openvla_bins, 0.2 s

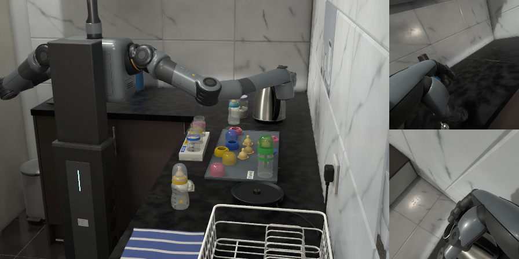R 378 -247 2179, -43 -29 85, 90 -14 40, 68, tips 19 -29 114, 24 53 123, 6 58 123, -13 54 119. L -456 -271 2500, 44 80 40, -48 59 -65, 68, tips 16 -4 123, 27 -88 125, 6 -89 125, -13 -40 67. Base. Camera 727, -1 -95 -32

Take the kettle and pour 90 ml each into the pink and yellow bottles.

128 129 129 128 128 128 170 128 128 128 128 128 128 128 126 128 128 128 128 128 128 128 128 128 128 181 128 128 128 128 128 128 128 128 128 128 128 128 128 128 128
